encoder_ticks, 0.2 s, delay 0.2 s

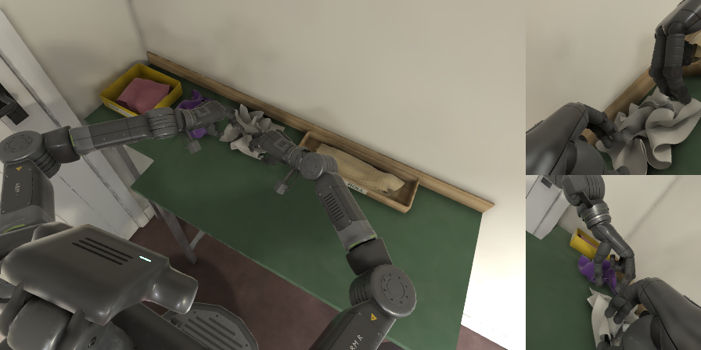R joints 87 21 -79 74 114 -34 -42, 610 85 44, 14 46 -88, 25 84 48, 30, tips 15 24 124, 24 69 125, 6 69 125, -10 40 66, -21 39 60. L joints 84 58 -77 102 46 -35 40, 641 220 46, 40 -16 -90, -84 33 -43, 30, tips 15 -24 124, 24 -69 125, 6 -70 125, -10 -40 66, -22 -39 60. Torso joints 174. Base. Camera 146 -154 775, 47 23 -85, 49 -87 4
3037,2287,1151,2889,3345,1659,1570,30,15,24,124,24,69,125,6,69,125,-10,40,66,-21,39,60,3005,2709,1170,3212,2576,1647,2507,30,15,-24,124,24,-69,125,6,-70,125,-10,-40,66,-22,-39,60,174,0,0,2048

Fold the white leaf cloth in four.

2978,2233,1217,2803,3391,1635,1436,30,15,24,124,23,69,125,6,69,125,-11,40,66,-21,39,59,2945,2704,1194,3214,2472,1671,2578,30,15,-25,124,24,-69,125,6,-70,125,-10,-41,66,-21,-39,60,174,0,0,2048
